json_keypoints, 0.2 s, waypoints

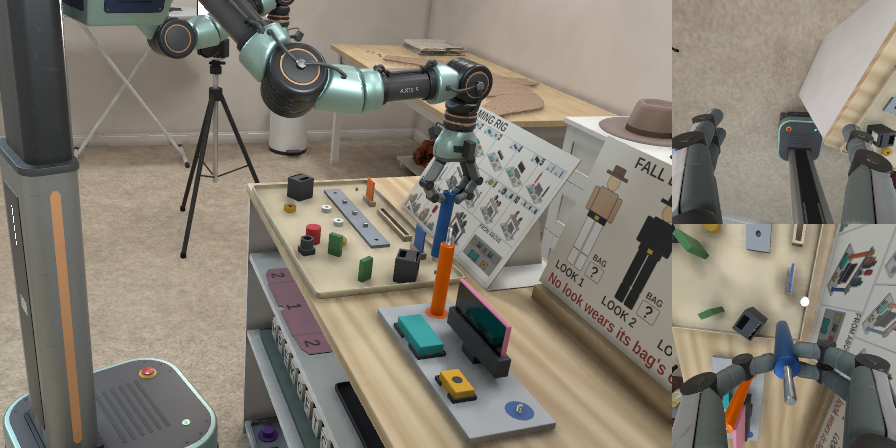R 478 -568 160, 0 0 -100, 99 -13 0, 17, tips 0 -17 129, 12 17 131, -12 17 131. L 568 183 218, 0 0 -100, 0 -100 0, 126, tips 0 75 145, 12 -74 147, -12 -74 147. Base. Camera -453 -1385 643, 58 71 -41, 80 -60 8
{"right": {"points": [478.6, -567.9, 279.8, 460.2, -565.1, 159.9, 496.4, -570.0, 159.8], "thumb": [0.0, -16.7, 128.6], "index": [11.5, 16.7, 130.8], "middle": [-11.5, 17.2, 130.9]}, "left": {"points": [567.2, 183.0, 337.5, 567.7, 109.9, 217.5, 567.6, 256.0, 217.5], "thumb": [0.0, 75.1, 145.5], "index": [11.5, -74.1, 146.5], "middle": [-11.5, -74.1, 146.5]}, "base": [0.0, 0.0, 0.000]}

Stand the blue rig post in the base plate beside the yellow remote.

{"right": {"points": [478.6, -566.2, 281.0, 467.6, -564.5, 161.1, 489.0, -567.3, 161.0], "thumb": [0.0, -4.3, 121.6], "index": [11.5, 4.0, 124.2], "middle": [-11.5, 5.1, 124.4]}, "left": {"points": [567.1, 184.7, 337.2, 567.7, 111.6, 217.3, 567.6, 257.7, 217.2]}, "base": [-2.2, -7.7, 0.000]}
